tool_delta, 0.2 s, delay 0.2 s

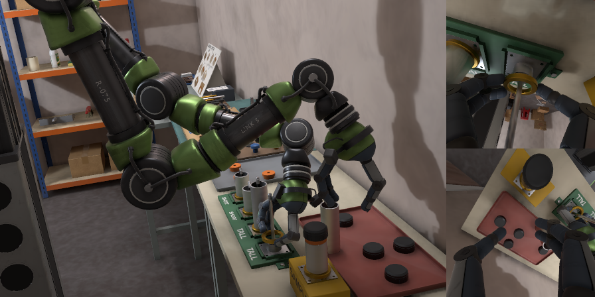R 194 419 838, -3 100 1, -83 -3 55, 47, tips 0 -33 145, 12 32 146, -12 32 147. L 47 562 964, -48 88 -6, 33 12 -94, 41, tips 0 30 129, 12 -30 130, -12 -27 130. Base. Camera 1439, -3 33 94, 99 10 0

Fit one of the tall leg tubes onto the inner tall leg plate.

R500500500500500500501t500500499i500500500m500500500 L509501513500500500484t500490497i500511496m500509497 B500500500
